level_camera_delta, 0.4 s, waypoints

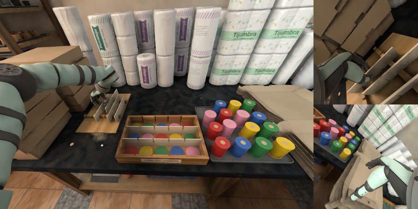R 483 243 42, 0 100 -1, 24 1 97, 81, tips 13 -10 103, 18 89 104, 3 90 105. L -321 402 489, 0 100 -1, 100 0 -6, 12, tips 12 -27 104, 18 -52 105, 4 -52 106. Base. Head 14 29. Camera 450, -3 65 76, 100 5 0

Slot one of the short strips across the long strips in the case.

R500500500 L500504500500500500493t500496500i500504500m500505499 B500500500
